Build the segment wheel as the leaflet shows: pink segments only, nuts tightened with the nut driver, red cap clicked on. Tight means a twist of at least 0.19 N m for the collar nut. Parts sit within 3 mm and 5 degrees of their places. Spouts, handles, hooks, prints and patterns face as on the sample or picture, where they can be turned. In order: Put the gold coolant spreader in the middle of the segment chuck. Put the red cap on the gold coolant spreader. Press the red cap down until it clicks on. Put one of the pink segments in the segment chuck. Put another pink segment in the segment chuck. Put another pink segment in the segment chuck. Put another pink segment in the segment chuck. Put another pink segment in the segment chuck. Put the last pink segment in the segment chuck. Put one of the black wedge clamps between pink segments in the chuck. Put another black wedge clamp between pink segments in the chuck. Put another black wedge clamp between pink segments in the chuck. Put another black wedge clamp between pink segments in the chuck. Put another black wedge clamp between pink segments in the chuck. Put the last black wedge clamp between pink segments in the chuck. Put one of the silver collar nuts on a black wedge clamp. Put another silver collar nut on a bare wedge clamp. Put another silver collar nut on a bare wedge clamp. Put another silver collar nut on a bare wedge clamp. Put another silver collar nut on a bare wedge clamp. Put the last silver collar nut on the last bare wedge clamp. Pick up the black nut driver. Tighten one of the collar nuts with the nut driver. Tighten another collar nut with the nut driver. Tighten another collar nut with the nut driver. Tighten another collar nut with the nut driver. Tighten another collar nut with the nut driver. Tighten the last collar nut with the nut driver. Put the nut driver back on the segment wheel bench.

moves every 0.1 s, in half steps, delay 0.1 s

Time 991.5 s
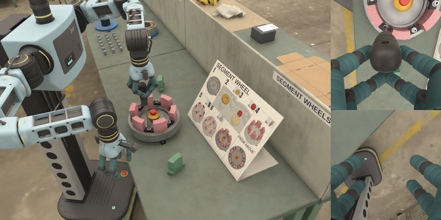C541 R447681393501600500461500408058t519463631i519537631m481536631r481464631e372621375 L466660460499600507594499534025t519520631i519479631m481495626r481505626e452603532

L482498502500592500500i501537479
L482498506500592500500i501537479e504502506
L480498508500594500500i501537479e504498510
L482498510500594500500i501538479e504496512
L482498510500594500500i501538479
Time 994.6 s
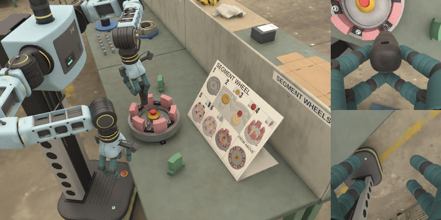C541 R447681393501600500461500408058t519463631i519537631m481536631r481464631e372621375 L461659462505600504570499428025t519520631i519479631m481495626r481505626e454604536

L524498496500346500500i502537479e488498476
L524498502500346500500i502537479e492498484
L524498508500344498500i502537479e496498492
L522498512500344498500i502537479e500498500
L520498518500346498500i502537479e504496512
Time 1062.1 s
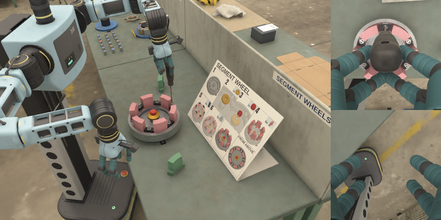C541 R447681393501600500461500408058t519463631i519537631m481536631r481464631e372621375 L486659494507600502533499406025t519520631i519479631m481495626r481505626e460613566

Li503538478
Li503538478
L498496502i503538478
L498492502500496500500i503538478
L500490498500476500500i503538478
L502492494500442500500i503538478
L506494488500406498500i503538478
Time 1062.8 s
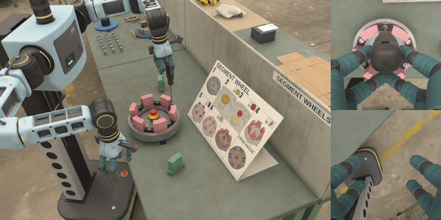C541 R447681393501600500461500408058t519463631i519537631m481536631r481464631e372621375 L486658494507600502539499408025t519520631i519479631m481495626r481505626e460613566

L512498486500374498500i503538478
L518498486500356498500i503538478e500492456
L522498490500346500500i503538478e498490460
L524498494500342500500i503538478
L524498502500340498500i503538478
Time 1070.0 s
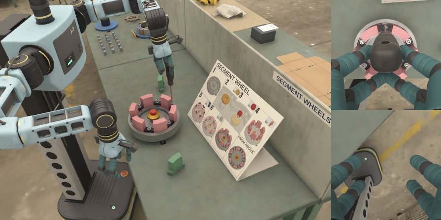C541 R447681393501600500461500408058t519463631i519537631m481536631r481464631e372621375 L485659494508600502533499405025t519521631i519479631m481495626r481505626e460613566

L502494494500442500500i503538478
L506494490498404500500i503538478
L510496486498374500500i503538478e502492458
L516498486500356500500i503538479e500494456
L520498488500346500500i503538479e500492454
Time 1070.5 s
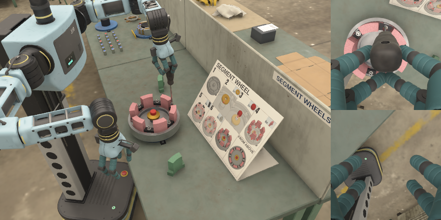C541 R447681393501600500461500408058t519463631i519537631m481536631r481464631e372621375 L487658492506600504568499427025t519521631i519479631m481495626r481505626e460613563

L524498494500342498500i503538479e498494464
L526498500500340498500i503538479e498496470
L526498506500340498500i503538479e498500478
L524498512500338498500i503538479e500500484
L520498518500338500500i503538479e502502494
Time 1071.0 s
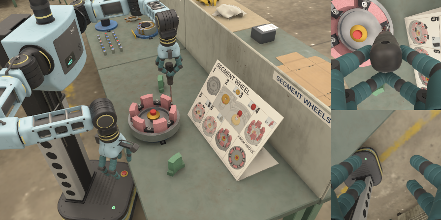C541 R447681393501600500461500408058t519463631i519537631m481536631r481464631e372621375 L491658491499600508597499523025t519520631i519479631m481495626r481505626e460611556

L518500524500338500500i503538479e502502508
L514500528500340500500i503538479e502500518
L508500530500340500500t499476490i503538479
L500498530500340500500i503538479
L496498530500338500500i503538479m500518489
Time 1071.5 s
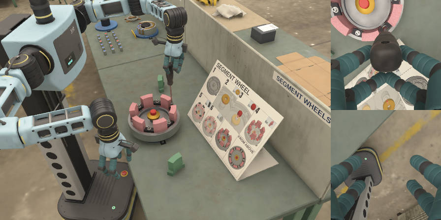C541 R447681393501600500461500408058t519463631i519537631m481536631r481464631e372621375 L495658494493600503525499597025t519520631i519479631m481495626r481505626e460611558

L490498530500338500500i503538479e498498548
L484498528500338500500i503538479e497494550
L478498524498338500500i503538479e495492552
L474498520498338500500i503538479e493492550
L472498514498340500500t501476490i503538479e492490540
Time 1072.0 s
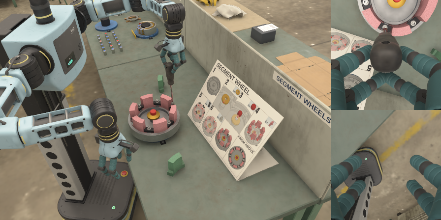C541 R447681393501600500461500408058t519463631i519537631m481536631r481464631e372621375 L494658499495600496426499568025t518520631i519479631m481495626r481505626e459611568

L470498508498340502500i503538479e492488532
L470498502498338502500i503538479e494484518
L470498496498338502500i503538479e494482512
L472498490500338500500i503538479e496480498
L476498486500338500500i503538479e498480488
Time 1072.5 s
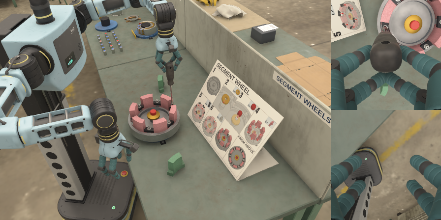C541 R447681393501600500461500408058t519463631i519537631m481536631r481464631e372621375 L489658500502600492406499467025t518520631i519479631m481495626r481505626e458608575

L480498482500338500500i503538479e500478476
L486498478500338500500i503538479e502480466
L490498480500364500500i503538479e502484466
L494498488498410500500i503538479
Li503538479
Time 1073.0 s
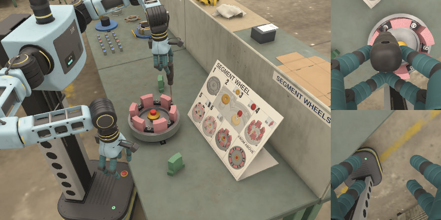C541 R447681393501600500461500408058t519463631i519537631m481536631r481464631e372621375 L485658496507600498483499401025t518520631i519479631m481495626r481505626e458604571

Li503538479
Li503538479
Li502538479
Li502538479
L498500502500510498500i502538479
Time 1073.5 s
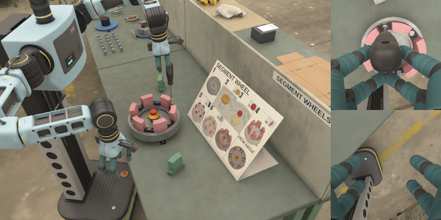C541 R447681393501600500461500408058t519463631i519537631m481536631r481464631e372621375 L485658496507600499503498400025t518520631i519479631m481495626r481505626e458604570

L500504506500526498500i502538479
L502506512500558500500i502538479
L504504520500600500500i502538479
L508502526500634500500i502538479e500520526
L512500526500654500500i502538479e498518526
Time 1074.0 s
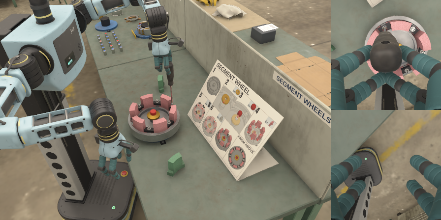C541 R447681393501600500461500408058t519463631i519537631m481536631r481464631e372621375 L486659496507600497478499402025t518521631i519479631m481495626r481505626e458606571

L516500524500662500500i502538479e500518516
L520500518500664500500i502538479e502520506
L524500512500666498500i502538479e506520492
L528500506500666498500i502538479e508520480
L526500500500668500500i502538479e508518470
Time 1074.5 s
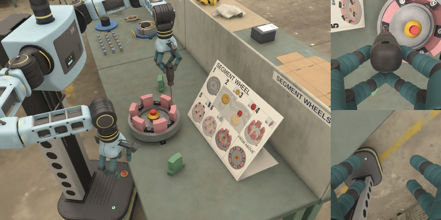C541 R447681393501600500461500408058t519463631i519537631m481536631r481464631e372621375 L489659500501600493404499472025t519521631i519479631m481495626r481505626e458609575

L524500494500668500500i502538479e508512460
L522500490500668500500i502538479e508510452
L518500484498668500500i502538479e505504448
L514500480500668500500i502538479
L508500476500668500500i502538479
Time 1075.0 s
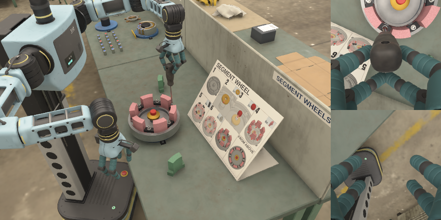C541 R447681393501600500461500408058t519463631i519537631m481536631r481464631e372621375 L494659499493600496433498574025t519520631i519479631m481495626r481505626e460612567

L502500474500666500500i502538479
L494500474500666500500i502538479
L488500476500666500500i502538479e498500462
L484500478498668500500i502538479e498494472
L478500482500668500500i502538479
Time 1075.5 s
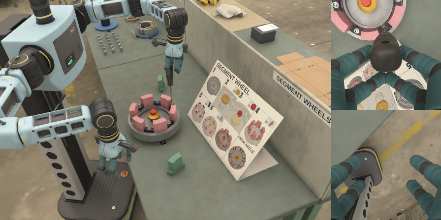C541 R447681393501600500461500408058t519463631i519537631m481536631r481464631e372621375 L495659493493600504537499593025t519520631i519479631m481495626r481505626e460613557

L474498486500668500500i502538479
L472498492500666500500i502538479
L470498498500666500500i502538479e500500516
L470498506500666500500i502538479e500498528
L470498512500666500500i502538479e500500536
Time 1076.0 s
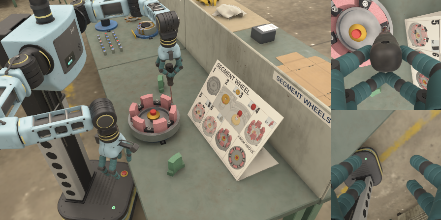C541 R447681393501600500461500408058t519463631i519537631m481536631r481464631e372621375 L491659491501600508600499506025t519520631i519479631m481495626r481505626e460612557

L474498518500666500500i502538479e500502542
L476500522500668500500i502538479e500506544
L482500520500640500500i502538479e498504540
L488500516500592500500i502538479e500504522
L494498510i502538479
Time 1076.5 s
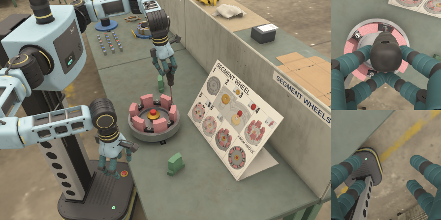C541 R447681393501600500461500408058t519463631i519537631m481536631r481464631e372621375 L486660493508600503551498414025t519520631i519479631m481495626r481505626e460613565

Li502538479
L498498502500506500500i502538479
Li502538479
Li502538479
Li502538479
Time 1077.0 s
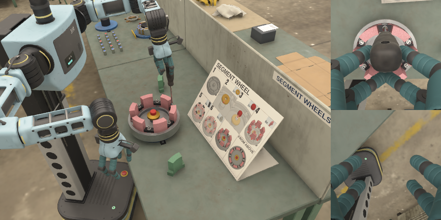C541 R447681393501600500461500408058t519463631i519537631m481536631r481464631e372621375 L486659494508600501533499405025t519520631i519479631m481495626r481505626e460613567

L498496504500498500500i502538479
L498492502500496500500i502538479
L500490500500476500500i502538479
L502492494500442500500i502538479
L508496490500406500500i502538479
L512498486500374500500i502538479e500492460
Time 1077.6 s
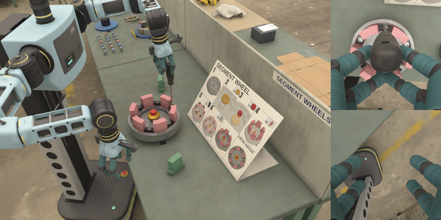C541 R447681393501600500461500408058t519463631i519537631m481536631r481464631e372621375 L486659493507600503548499412025t519520631i519479631m481495626r481505626e460612566

L518498486500356500500i502538479
L520496488500346498500i502538479
L522496494500342498500i502538479
L524498500500340498500i502538479e498498470
L524500506500338498500i502538479e498498478
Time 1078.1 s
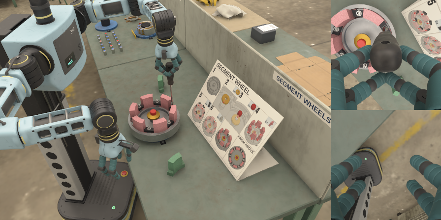C541 R447681393501600500461500408058t519463631i519537631m481536631r481464631e372621375 L490658491502600508600499491025t519520631i519479631m481495626r481505626e460612558

L524498512500338500500i502538479e498498488
L520498518500338500500i502537479e500500498
L516498522500340500500i502537479e500500510
L512498526500340500500i502538479e502502518
L508498528500340500500i502538479e502502526
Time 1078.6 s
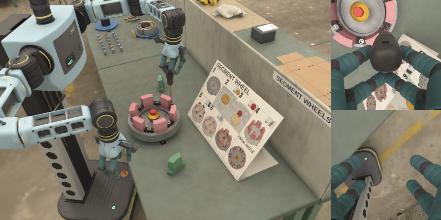C541 R447681393501600500461500408058t519463631i519537631m481536631r481464631e372621375 L494658493494600505555499584025t519520631i519479631m481495626r481505626e460611556

L502498530500338500500i502538479e500500538
L496498530500338500500i502538479e500502544
L490498530500338500500i502538479e499500550
L484498526500340500500i502538479e497498550
L480498524500340500500i502537479e494492548
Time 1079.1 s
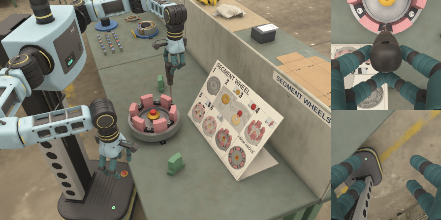C541 R447681393501600500461500408058t519463631i519537631m481536631r481464631e372621375 L495658498493600498452499588025t519520631i519479631m481495626r481505626e460611564

L476498520500338500500i502537479e492492546
L472498514498338500500i502538479e492492542
L470498508498338500500i502538479e492486532
L470498502498338500500i502538479e494484520
L472498496498338502500i502538479e494482512
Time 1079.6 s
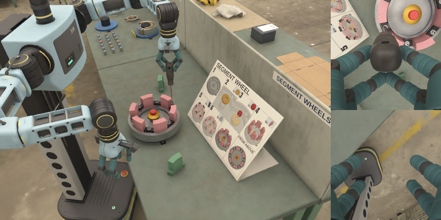C541 R447681393501600500461500408058t519463631i519537631m481536631r481464631e372621375 L490658500499600493400499498025t519520631i519479631m481495626r481505626e458610573

L474498490498338500500i502537479e496478498
L476500486498338500500i502537479
L480498482500340500500i502537479
L484498480500340500500i502538479
L490498482500364500500i502538479
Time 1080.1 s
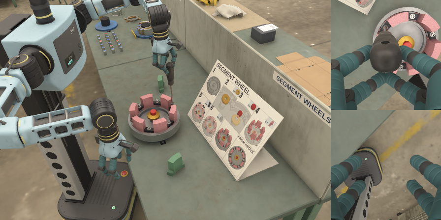C541 R447681393501600500461500408058t519463631i519537631m481536631r481464631e372621375 L486659498506600496454499411025t519520631i519479631m481495626r481505626e458606573

L494498488498410500500i502538479e500486478
Li502538479
Li502537479
Li502537479
Li502537479
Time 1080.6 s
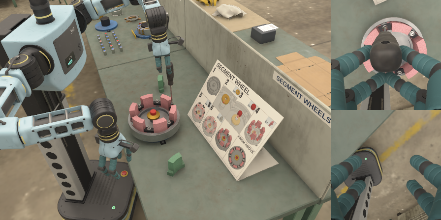C541 R447681393501600500461500408058t519463631i519537631m481536631r481464631e372621375 L485658495507600499503499400025t519520631i519479631m481495626r481505626e458604569

Li502538479
L498500504500508500500i502538479
L498504506500526498500i502538479
L498506514500558498500i502537479
L502504520500600500500i502537479
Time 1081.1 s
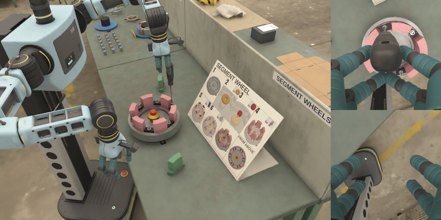C541 R447681393501600500461500408058t519463631i519537631m481536631r481464631e372621375 L485659496507600498496499400025t519520631i519479631m481495626r481505626e458604570

L506502526500632500500i502537479
L514502526500652500500i502538479e500522524
L516502522500650500500i502538479e500518516
L516502518500634500500i502538479e502514506
L514500512500616500500i502538479
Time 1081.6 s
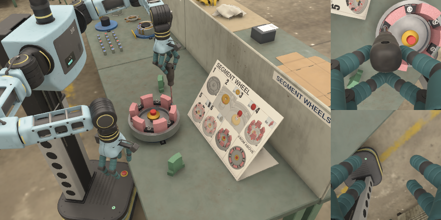C541 R447681393501600500461500408058t519463631i519537631m481536631r481464631e372621375 L488659499503600493421498439025t519520631i519479631m481495626r481505626e458608575

L514500510500604500500i502538479
L516500506500600500500i502537479
L516500504500598498500i502537479
L516500502500596498500i502537479
L514500498500596500500i502538479e504506478
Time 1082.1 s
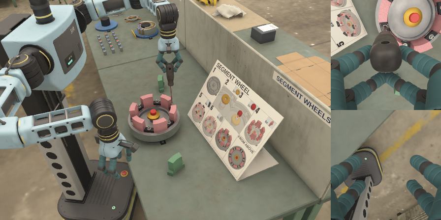C541 R447681393501600500461500408058t519463631i519537631m481536631r481464631e372621375 L491660501498600493400499505025t519520631i519479631m481495626r481505626e458610574

L514500496500596500500i502538479e504502474
L514500494500596500500i502538479
L512500492500596500500i502538479
L510500492500596500500i502537479
L508500490500598500500i502537479
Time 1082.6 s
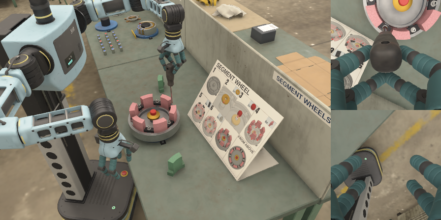C541 R447681393501600500461500408058t519463631i519537631m481536631r481464631e372621375 L494660499494600495424498564025t519520631i519479631m481495626r481505626e459611569

L506500488500598500500i502537479
L504500488500596500500i502538479e502500464
L504500486500596500500i502538479e500500466
L502498486500596500500i502538479e500496464
L498500486498596500500i502537479
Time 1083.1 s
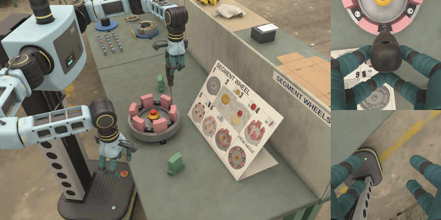C541 R447681393501600500461500408058t519463631i519537631m481536631r481464631e372621375 L495660496492600500478498598025t519520631i519479631m481495626r481505626e460612563

L496500486498596500500i502537479
L494498486500596498500i502537479
L492498486500598498500t500475489i502538479
L490498486500598498500i502538479
L488500488500598500500i502538479e498496484
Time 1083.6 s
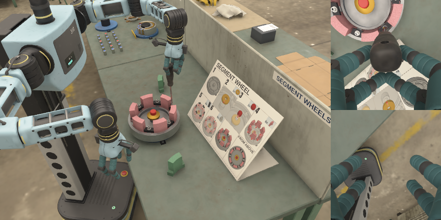C541 R447681393501600500461500408058t519463631i519537631m481536631r481464631e372621375 L495660493494600504542499591025t519520631i519479631m481495626r481505626e460612558

L486500490500598500500i502538479
L486500492500586500500i502538479
L488500496500568500500i502538479
L490500498500552500500i502538479
L500498504500486500500i502538479
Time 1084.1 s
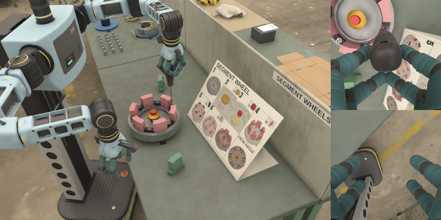C541 R447681393501600500461500408058t519463631i519537631m481536631r481464631e372621375 L493660491497600507584499554025t520520631i519479631m481495626r481505626e460612556

Li502538479
Li502538479
Li502538479
Li502538479
L498498504500496500500i502538479
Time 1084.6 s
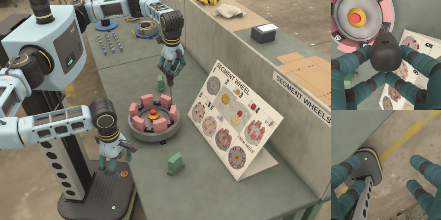C541 R447681393501600500461500408058t519463631i519537631m481536631r481464631e372621375 L493660491496600507579499562025t519520631i519479631m481495626r481505626e460613555

L500498504500490500500i502538479
L500496504500488500500i502538479
L500490504500490500500i502538479
L498474506500492500500i502538479
L500452508500494500500i502538479
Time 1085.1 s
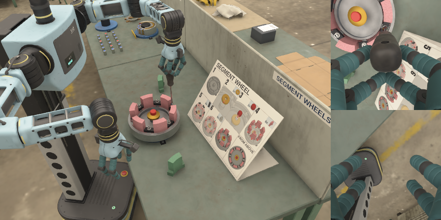C541 R447681393501600500461500408058t519463631i519537631m481536631r481464631e372621375 L494659492496600507575499566025t519520631i519479631m481495626r481505626e460613555

L504436524500488500500i503538479
L515426554500480500500i503538479e494466530
L525432592500470500500i503538479e495468560
L531450628500460500500i503538479e493478590
L534472652500454500500i503538479e489492608
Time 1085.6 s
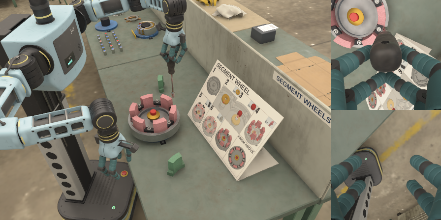C541 R447681393501600500461500408058t519463631i519537631m481536631r481464631e372621375 L496647500495600506566499575025t519520631i519479631m481495626r481505626e459608559

L530494664500448500500i503538479e483506618
L522508668500446500500i503538479e475514622
L516520668500442500500i503538479e465518622
L508528670500440500500i503538479
L502534670502438500500i503538479
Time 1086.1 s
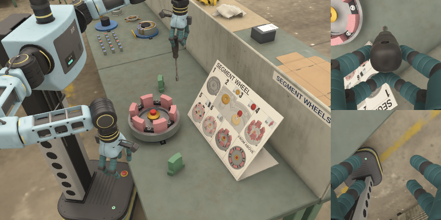C541 R447681393501600500461500408058t519463631i519537631m481536631r481464631e372621375 L502647531494600503536499593025t519520631i519479631m481495626r481505626e456608583

L496538670502438500500i503538479
L492540668502436500500i503538479
L486544666500438500500i503538479
L480546664500438502500i503538479e427520585
L476550662500440502500i503538479
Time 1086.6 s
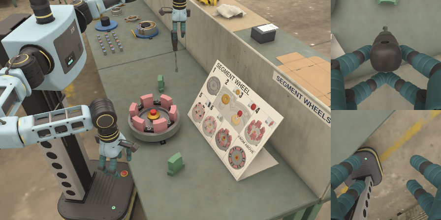C541 R447681393501600500461500408058t519463631i519537631m481536631r481464631e372621375 L502655564493600500494499600025t519520631i519479631m481495626r481505626e444614605

L470552660502442500500i503538479
L466556654502444500500i503538479
L461558646502450500500i503538479
L461560632502456500500i503538479
L463560612502464500500i503538479
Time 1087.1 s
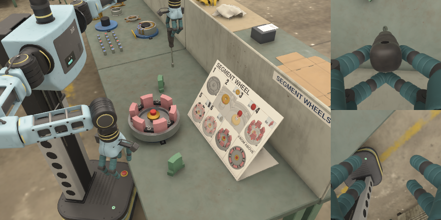C541 R447681393501600500461500408058t519463631i519537631m481536631r481464631e372621375 L496666594493600498458499591025t519520631i519479631m481495626r481505626e429618619

L467558586500470500500i503538479
L475556558500478500500i503538479
L484546536i503538479
L490530518i503538479
Li503538479
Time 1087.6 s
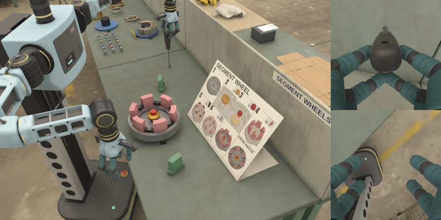C541 R447681394501600500461500408058t519463631i519537631m481536631r481464631e372621375 L491677608494600496443499582025t519520631i519479631m481495626r481505626e419621624

L496504502502498500500i503538479
L498498500i503537479
Li503537479
Li503538479
L498500498i503538479
L498504498498502500500i503538479
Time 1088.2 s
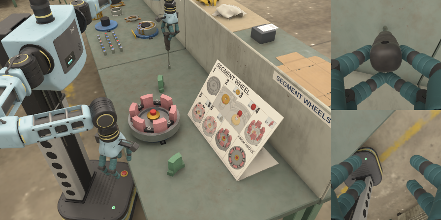C541 R447681393501600500461500408058t519463631i519537631m481536631r481464631e372621375 L491678609494600497442498582025t519520631i519479631m481495626r481505626e419621624

L498508498i503538479
L496508498496504502500i503538479
L496510498i503538479
L496510498i503538479
L498510498i503538479
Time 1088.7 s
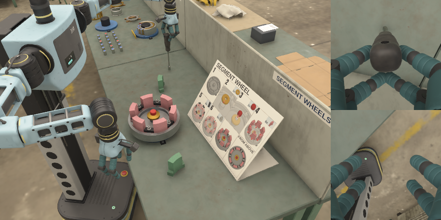C541 R447681393501600500461500408058t519463631i519537631m481536631r481464631e372621375 L491680609493600496444499583025t519520631i519479631m481495626r481505626e419621624

L498510498i503537479
L498508498i503537479
L498498500i503538479
Li503538479
Li503538479
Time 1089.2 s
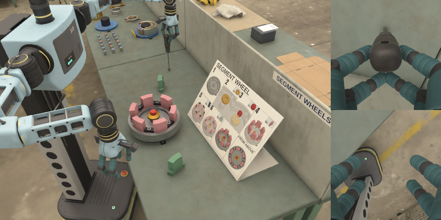C541 R447681393501600500461500408058t519463631i519537631m481536631r481464631e372621375 L491681608493600496444499583025t519520631i519479631m481495626r481505626e419622624

Li503538479
Li503538479
Li503538479
Lt499477491m500497503r500503503
Lm500486505r500514504
hold
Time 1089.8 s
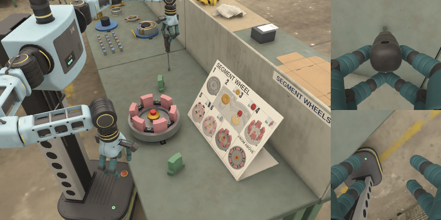C541 R447681393501600500461500408058t519463631i519537631m481536631r481464631e372621375 L491681608493600496444499583025t519520631i519479631m481494627r481506627e419622624

Lm500488503r500512503
Lm500489501r500512502
Lm500490500r500510501
hold
hold
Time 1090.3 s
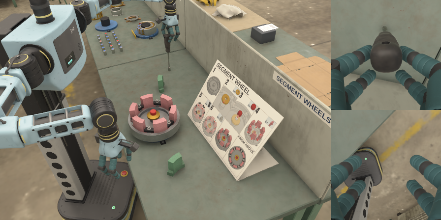C541 R447681393501600500461500408058t519463631i519537631m481536631r481464631e372621375 L491681609493600496444499583025t518521631i519479631m481477631r481523631e419622624

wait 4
L498498498
hold
hold
hold
L502502502504500492500
L508504506508500484500
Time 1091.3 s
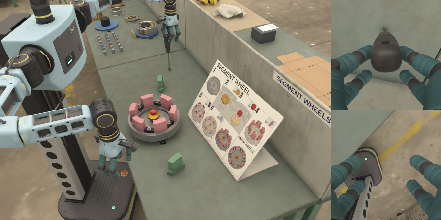C541 R447681393501600500461500408058t519463631i519537631m481536631r481464631e372621375 L491681608493600496444499583025t518521631i519479631m481473631r481527631e419622624

L516506514510500484500
L526506520
L540508530
L552512537
L564516545504500494500
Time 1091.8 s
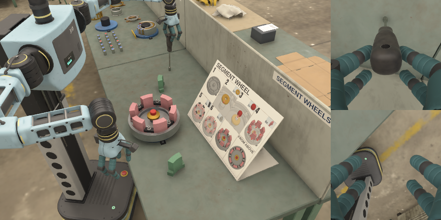C541 R447681393501600500461500408058t519463631i519537631m481536631r481464631e372621375 L495681611500600500444500583025t518521631i519479631m481473631r481527631e420622624

L569520551508500488500
L571528557512500482500
L569538561516500476500
L559552567520500472500
L543564572522500470500
